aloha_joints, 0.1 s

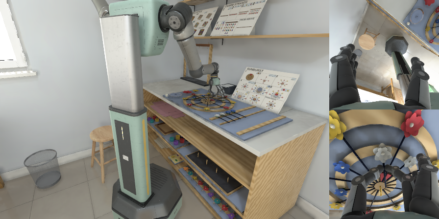R joints 28 6 -4 63 3 -92 91, 618 -298 856, -2 -12 -99, -6 -99 12, 0, tips 0 -10 145, 23 79 145, 0 8 146, -23 78 145. L joints 161 52 -139 121 -84 39 -127, 412 331 1315, 0 0 -100, 0 -100 0, 126, tips 0 76 145, 23 -74 147, 0 -74 147, -23 -74 147. Torso joints 889. Base. Camera -792 -691 1308, 78 50 -38, 53 -85 -2
[2.818, 0.908, -2.423, 2.116, -1.461, 0.680, -2.211, 1.00, 0.000, 0.076, 0.145, 0.023, -0.074, 0.147, 0.000, -0.074, 0.147, -0.023, -0.074, 0.147, 0.490, 0.100, -0.063, 1.102, 0.048, -1.609, 1.597, 0.00, 0.000, -0.010, 0.145, 0.023, 0.079, 0.145, 0.000, 0.008, 0.146, -0.023, 0.078, 0.145, 0.889, 0.000, 0.000, 0.000]

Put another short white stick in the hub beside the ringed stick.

[2.820, 0.909, -2.422, 2.118, -1.461, 0.681, -2.210, 1.00, 0.000, 0.076, 0.145, 0.023, -0.074, 0.147, 0.000, -0.074, 0.147, -0.023, -0.074, 0.147, 0.515, 0.085, -0.085, 1.053, 0.078, -1.583, 1.634, 0.00, 0.000, -0.003, 0.142, 0.023, 0.079, 0.145, 0.000, -0.002, 0.142, -0.023, 0.078, 0.144, 0.889, 0.000, 0.000, 0.000]
